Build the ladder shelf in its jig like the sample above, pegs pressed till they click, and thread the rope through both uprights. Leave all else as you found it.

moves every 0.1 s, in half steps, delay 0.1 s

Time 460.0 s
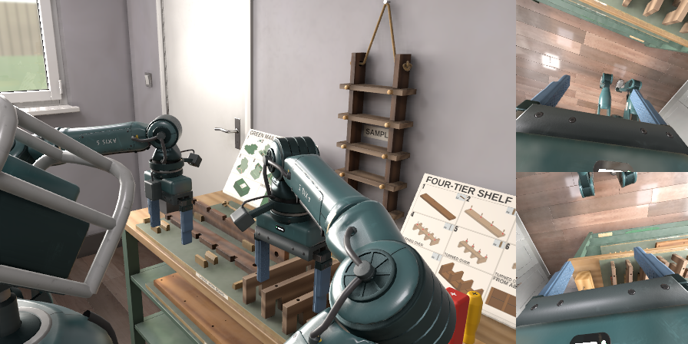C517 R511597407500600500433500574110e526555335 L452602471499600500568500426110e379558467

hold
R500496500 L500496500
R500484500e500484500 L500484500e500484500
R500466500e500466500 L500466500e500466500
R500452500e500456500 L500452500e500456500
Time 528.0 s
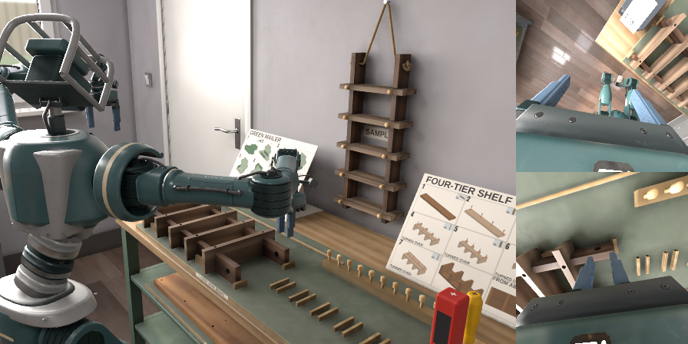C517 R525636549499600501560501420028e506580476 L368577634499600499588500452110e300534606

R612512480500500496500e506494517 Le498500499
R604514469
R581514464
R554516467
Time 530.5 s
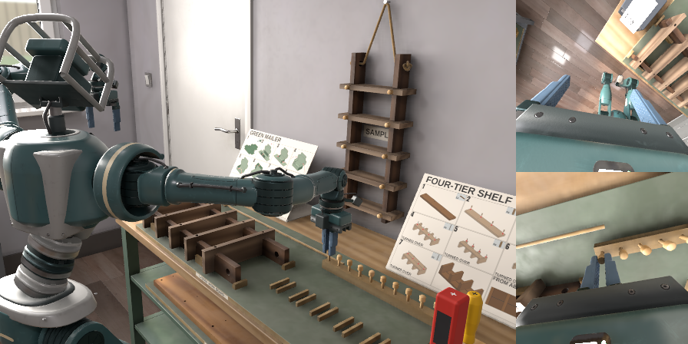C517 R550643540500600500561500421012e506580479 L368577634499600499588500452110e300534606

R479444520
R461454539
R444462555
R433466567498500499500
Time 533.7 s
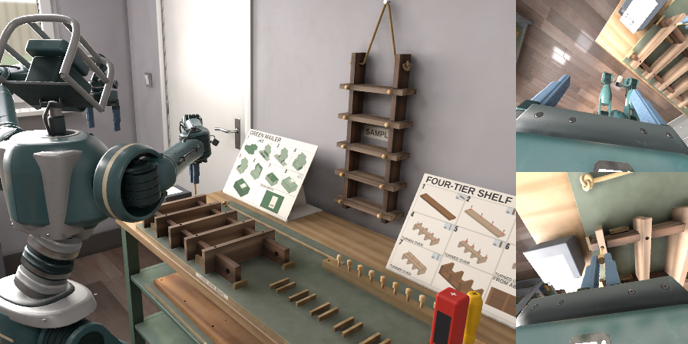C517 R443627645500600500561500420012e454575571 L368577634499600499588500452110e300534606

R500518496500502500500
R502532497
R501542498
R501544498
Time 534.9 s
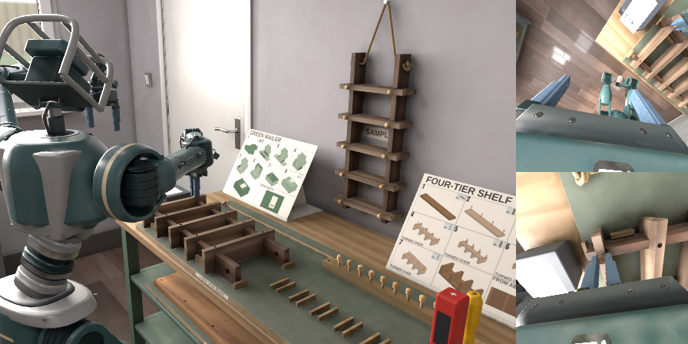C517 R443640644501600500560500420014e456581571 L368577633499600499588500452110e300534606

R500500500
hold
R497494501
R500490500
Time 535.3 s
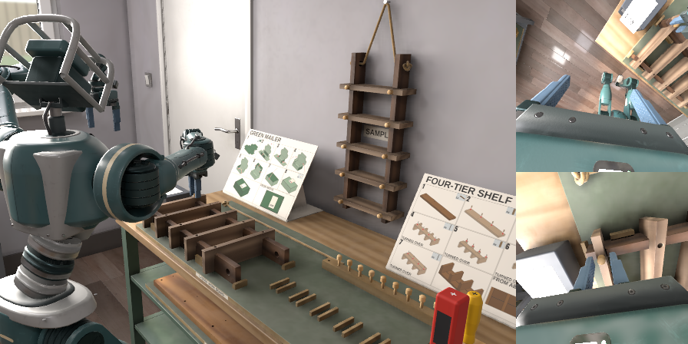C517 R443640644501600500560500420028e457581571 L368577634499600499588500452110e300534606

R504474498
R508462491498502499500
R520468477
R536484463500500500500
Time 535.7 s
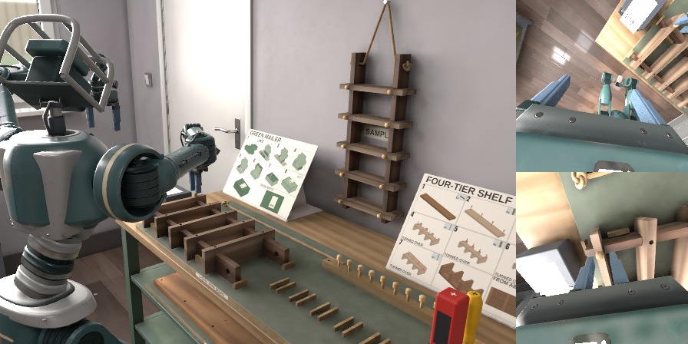C517 R445634642501600500559499420028e460578569 L368577634499600499588500452110e300534606

R559496444
R572502429
R577504420
R579504417e588488422
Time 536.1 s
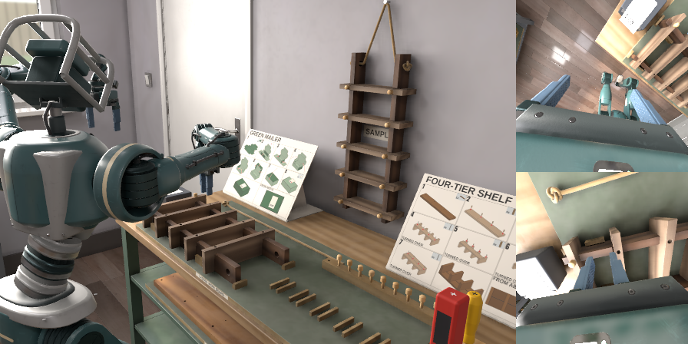C517 R459634628501600501559500420028e481577557 L368577634499600499588500452110e300534606

R581504418e577490420
R581504418
R578504418
R578502418
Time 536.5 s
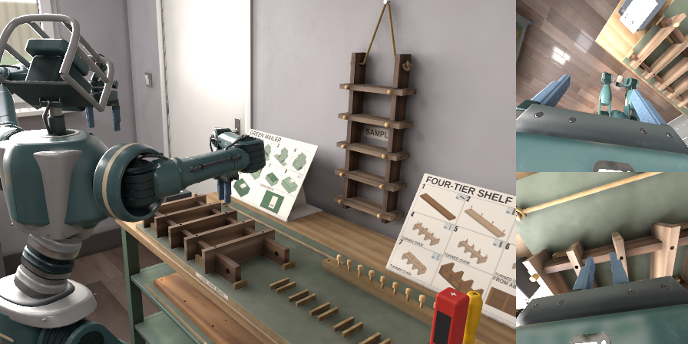C517 R476634611501600501559500420028e496575539 L368577634499600499588500452110e300534606

R578502418
R580502419
R580502419
R580504419
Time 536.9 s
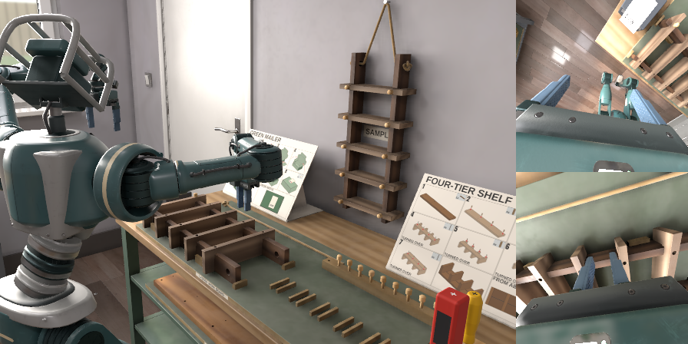C517 R493635594501600500559500420028e505576520 L368577634499600499588500452110e300534606

R578504418
R578504418
R580502419
R580502419497498501500e502498425
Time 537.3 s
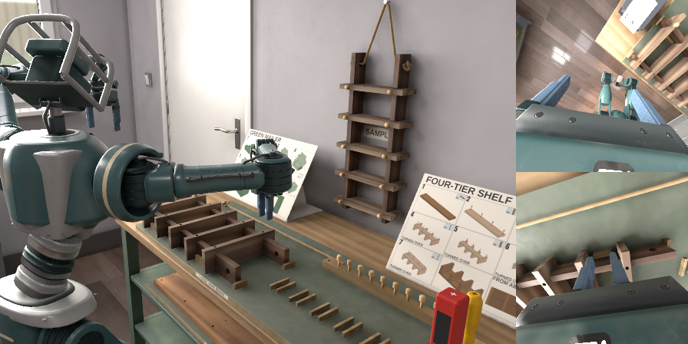C517 R510635577501600500560500420028e508578501 L368577634499600499588500452110e300534606

R580502419
R580504419
R579504417
R578504418
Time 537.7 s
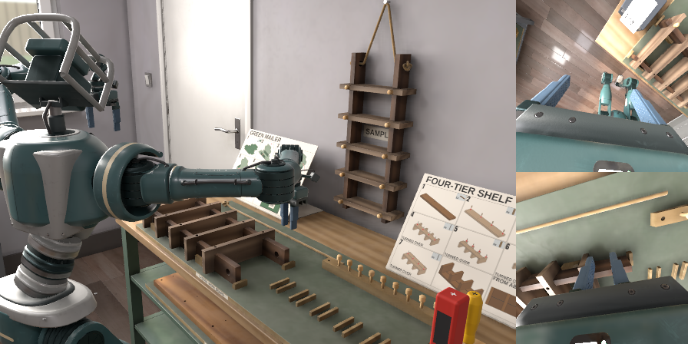C517 R527636559501600500560499420028e508578487 L368577634499600499588500452110e300534606

R580504419
R580504419
R581508422
R580512427
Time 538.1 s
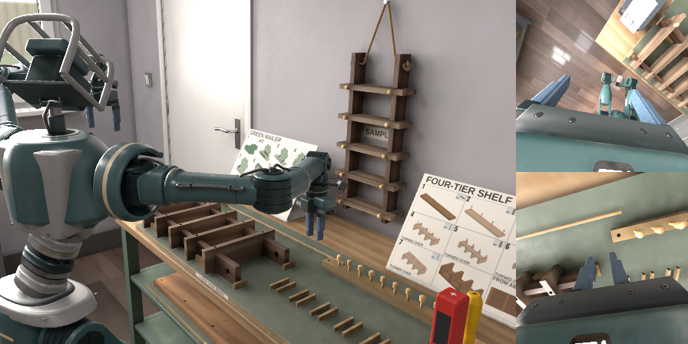C517 R545637542500600499560499420028e506580478 L368577634499600499588500452110e300534606

R568514443
R549514459
R526508480
R509502493
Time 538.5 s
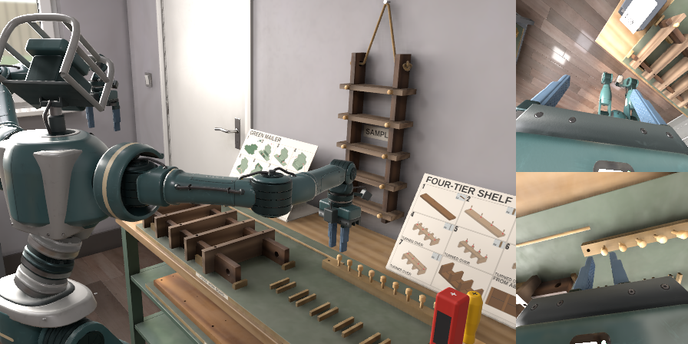C517 R555640533500600499560499420028e506580477 L368577634499600499588500452110e300534606

hold
R500500500
R500504500500500500494
R500516500
R499528502502500501500
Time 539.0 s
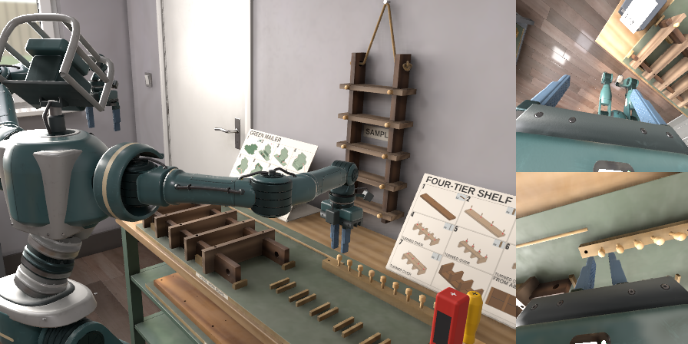C517 R556641533501600499560499420022e506581477 L368577634499600499588500452110e300533606

R499532502
R500528500
R500516500
hold
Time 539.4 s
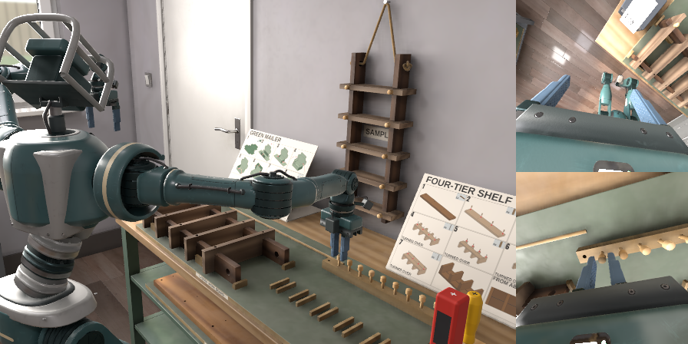C517 R556647533500600500560500420022e506582478 L368577634499600499588500452110e300533606

hold
R500500500500500500478
hold
hold
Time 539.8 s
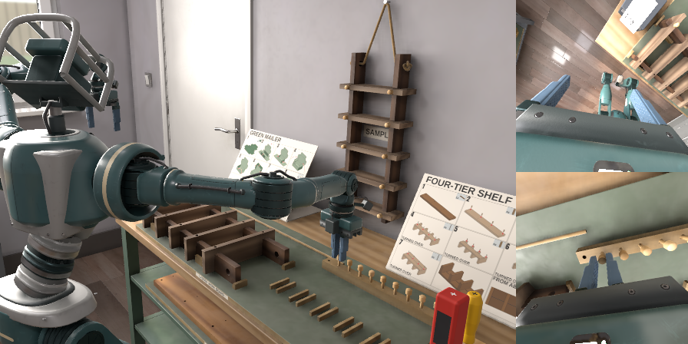C517 R556647533500600500560500420013e506582478 L368577634499600499588500452110e300533606

hold
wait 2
R500474500
R499450502
R490442506
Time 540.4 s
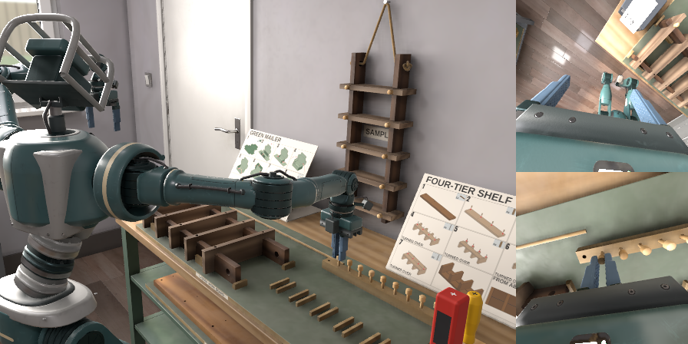C517 R556643533500600500560500420012e506581477 L368577634499600499588500452110e300533606

R478448513
R457460526
R435472539
R420474548500500500500e499490497 Le498500499
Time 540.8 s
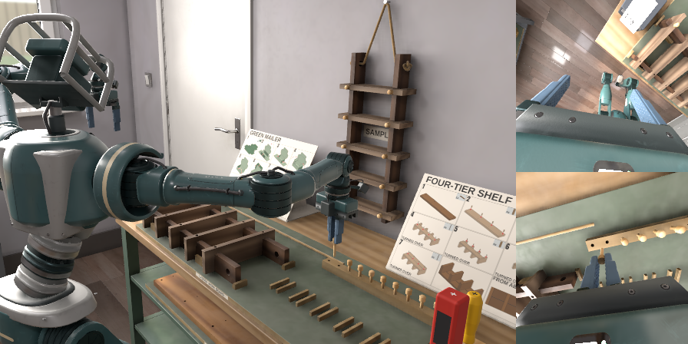C517 R549633537501600500560500420012e505580475 L368577634499600499588500452110e300533606

R411474552
R407474555
R406476556
R406482556
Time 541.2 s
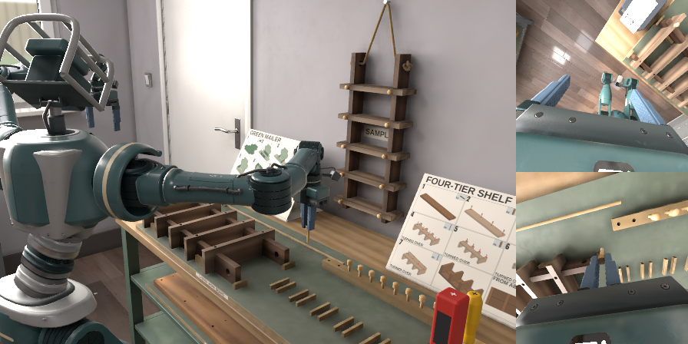C517 R530628548501600500560499420012e506578478 L368577634499600499588500452110e300533606

R406488556
R406494556e508488542
R405496558e508486549
R404500557e507486555
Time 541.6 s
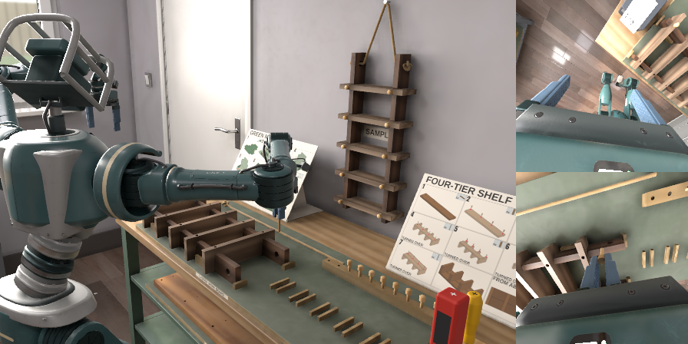C517 R510625560501600500560499420012e508576487 L368577634499600499588500452110e300533606

R405502555
R406500556
R406500556
R405502555
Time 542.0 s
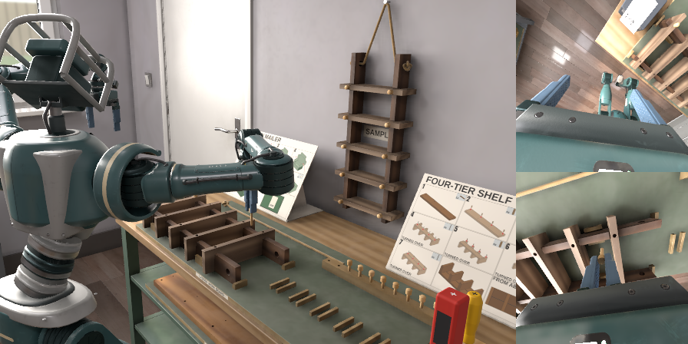C517 R490625572501600500560499420012e508574502 L368577634499600499588500452110e300533606

R406500556
R405500558
R406500556e475488594
R406502556e469486593
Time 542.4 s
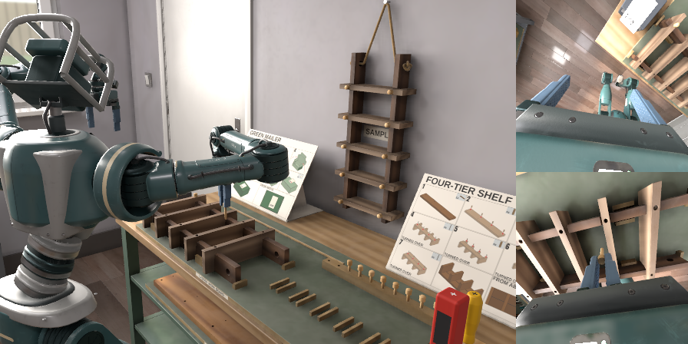C517 R469626584501600500560499420012e504572521 L368577634499600499588500452110e300533606

R406500556
R406500556
R406500556
R406502556
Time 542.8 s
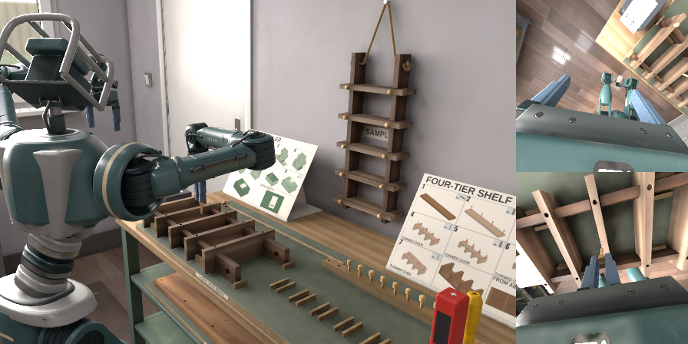C517 R449626596501600500560499420012e495570540 L368577634499600499588500452110e300533606

R404500557
R404500557
R406500556
R408502557
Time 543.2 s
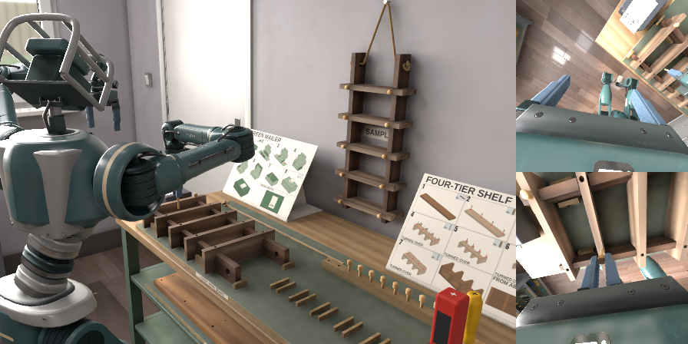C517 R429626608501600500560499420012e480570557 L368577634499600499588500452110e300533606

R410504554
R425508544
R447508531
R474506517
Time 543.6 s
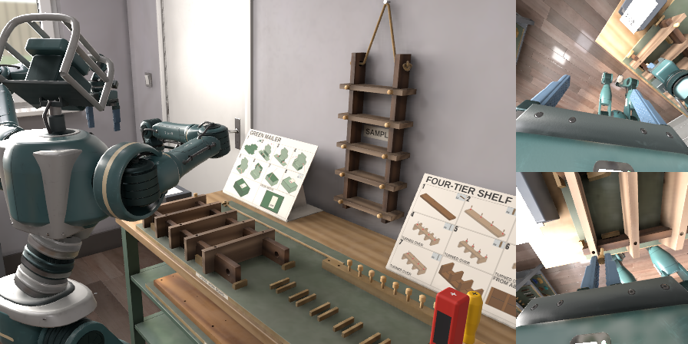C517 R411627618501600500560499420012e464571567 L368577634499600499588500452110e300533606

R491502507500500500500
hold
hold
R501510498
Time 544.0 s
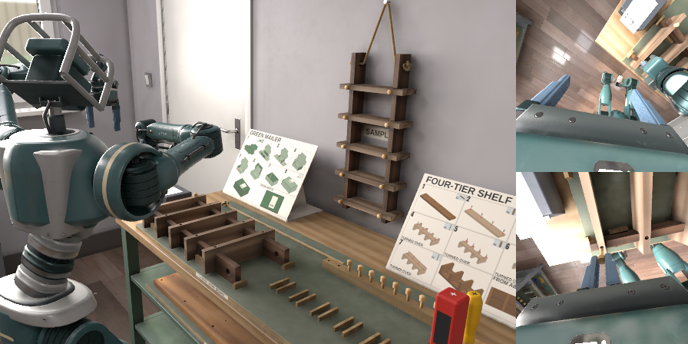C517 R409627619501600500560499420012e463571567 L368577634499600499588500452110e300533606

R503522499
R503534499
R500540500
R500542500
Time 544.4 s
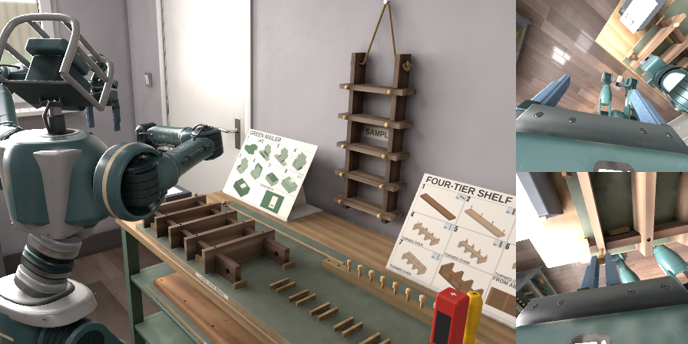C517 R409633619500600500560499420012e463575568 L368577634499600499588500452110e300533606

R500538500
R500536500
R500536500
R500528500
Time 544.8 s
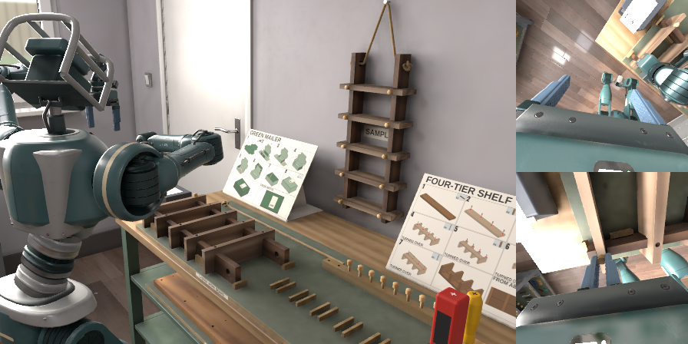C517 R409640619501600500560499420012e463578568 L368577633499600499588500452110e300533606

hold
R500518500499500502500
hold
R500516500499500502516
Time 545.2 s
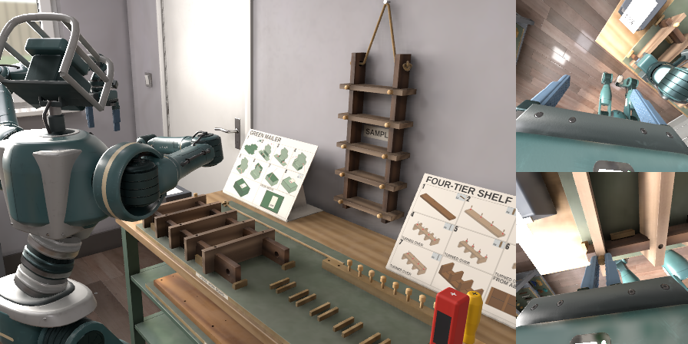C517 R409640619500600500560500420012e463578568 L368577633499600499588500452110e300533606

R500510500500500500500
R501504498
R502500497
R502492501
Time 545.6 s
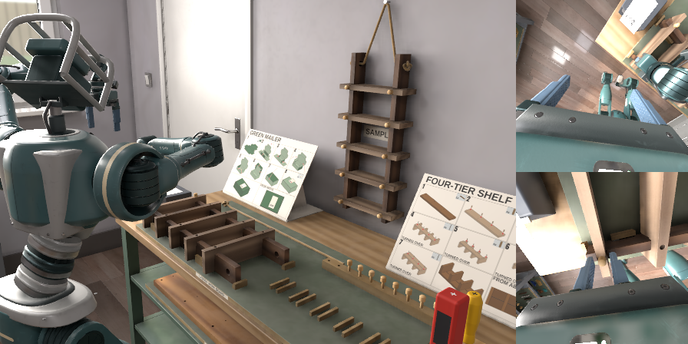C517 R409641619500600500560500420028e463578568 L368577634499600499588500452110e300533606

R499494502
R500490500
R501476498
R508462495
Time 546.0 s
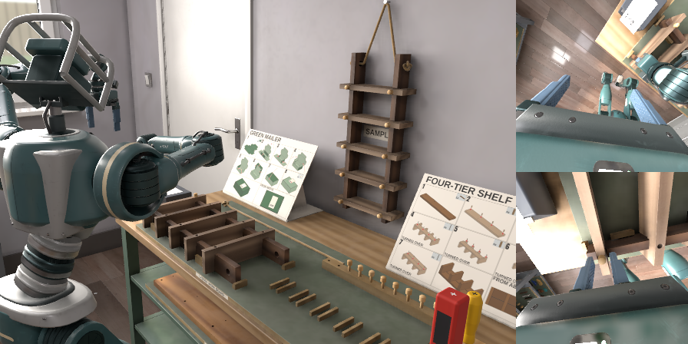C517 R410638619500600500560500420028e464577568 L368577634499600499588500452110e300533606

R523468485
R543482474
R565494461
R580498452e574490449
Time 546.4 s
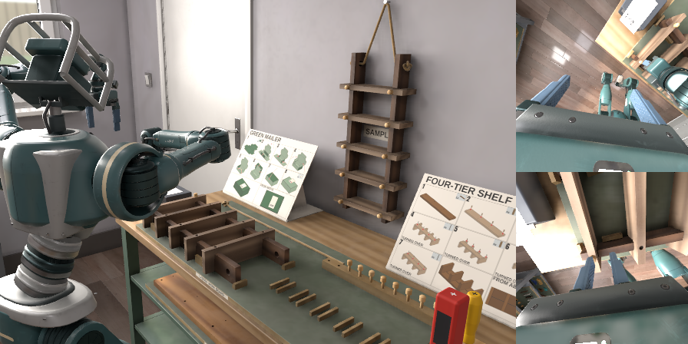C517 R418634614500600500560500420028e472574563 L368577634499600499588500452110e300533606

R591502444e579488437
R595502442e579498428
R596504440e572500424
R596502440
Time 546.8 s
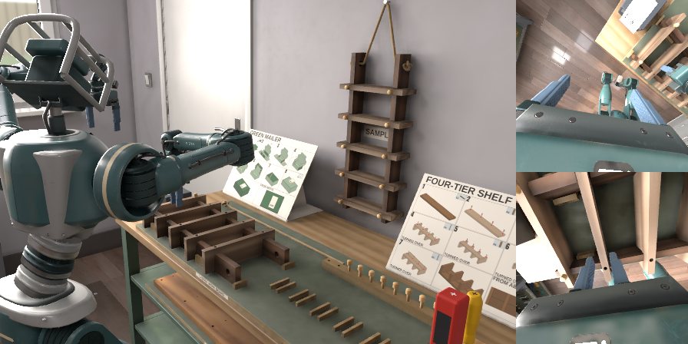C517 R438634602500600501560500420028e489573548 L368577634499600499588500452110e300534606

R595502442
R595502442
R596504440
R596504440
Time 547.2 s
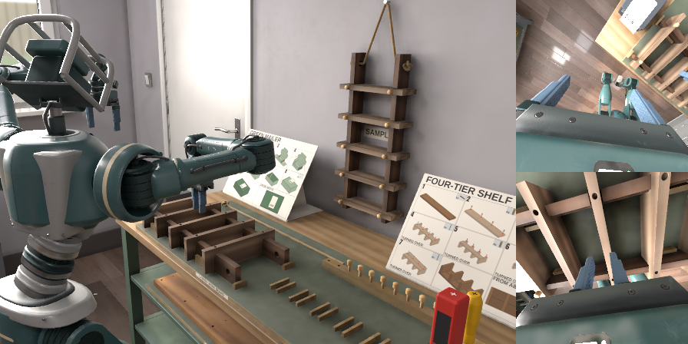C517 R458634590500600501560500420028e502574528 L368577634499600499588500452110e300534606

R595504442
R595502442
R595502442
R595502442e512504409
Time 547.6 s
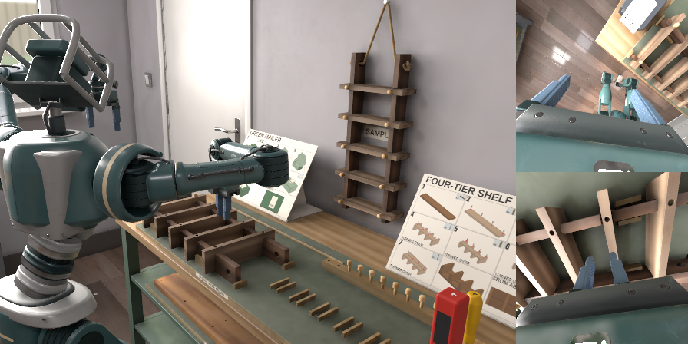C517 R479635577500600501560500420028e508576508 L368577634499600499588500452110e300534606

R596504443e505500417
R596502443
R595502442
R595502442
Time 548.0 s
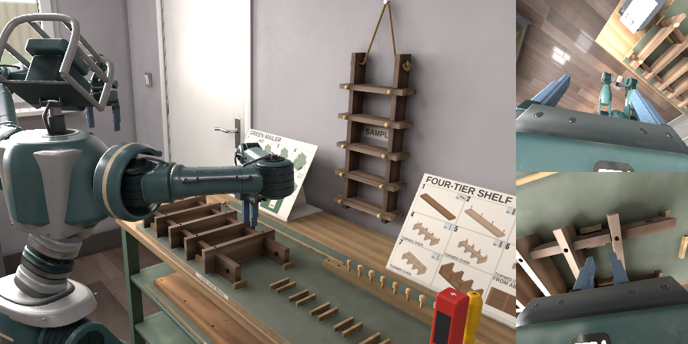C517 R499635565500600500560500420028e508577490 L368577634499600499588500452110e300533606

R595504442
R595504442
R596502443
R597502441
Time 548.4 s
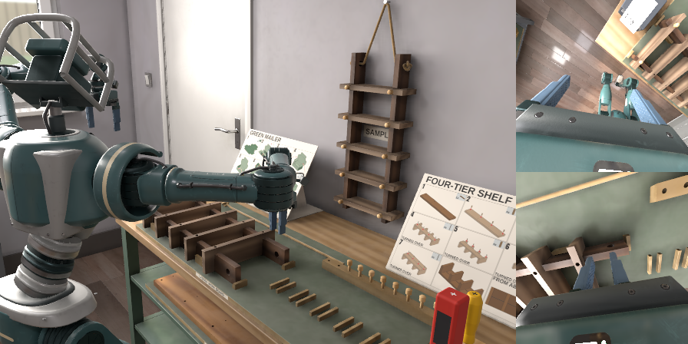C517 R519636553500600500560500420028e506579479 L368577634499600499588500452110e300533606

R596502440
R595502442
R596502443
R595504442
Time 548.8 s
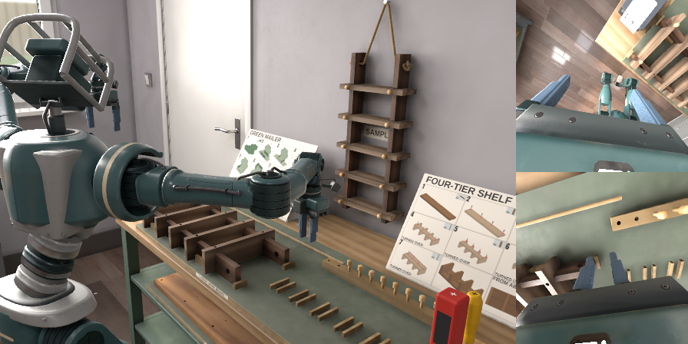C517 R540637540500600500560500420028e505580474 L368577634499600499588500452110e300533606

R593508441
R588512441
R572514449
R549514464
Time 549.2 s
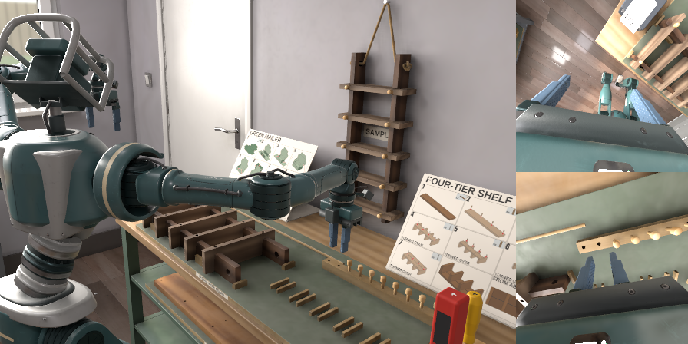C517 R558639528500600500560500420028e505580475 L368577634499600499588500452110e300533606

R526508483
hold
R500500500
hold
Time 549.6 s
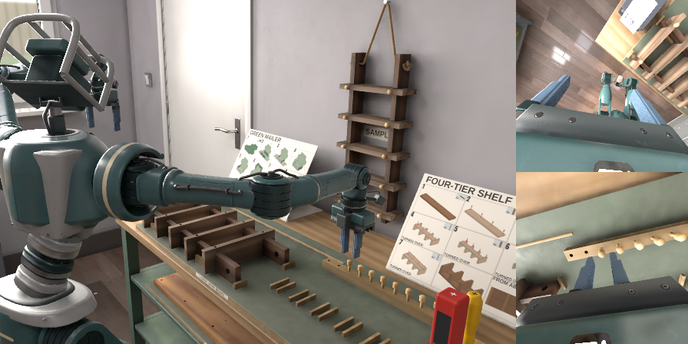C517 R561640526500600500560500420028e505581475 L368577634499600499588500452110e300533606

R500502500500500500494
R499514502
R497526501
R497532501e501498503 Le498500499
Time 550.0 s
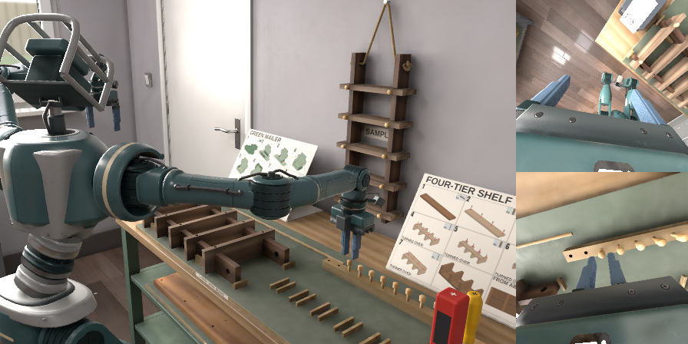C517 R561643526500600500560500420022e505581476 L368577634499600499588500452110e300533606

R500530500
R502516501
R500506500
hold
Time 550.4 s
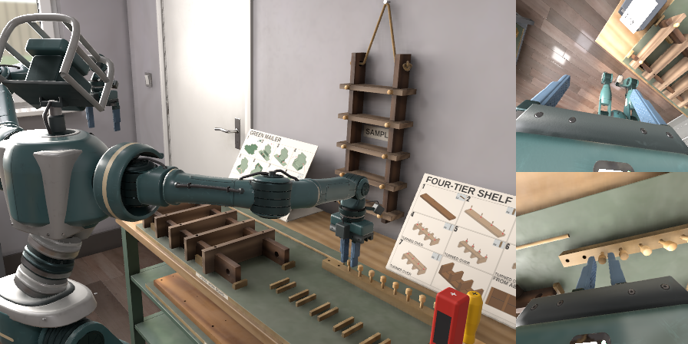C517 R561647526500600500560500420022e506581476 L368577634499600499588500452110e300533606

R500500500500498500478
hold
hold
hold
hold
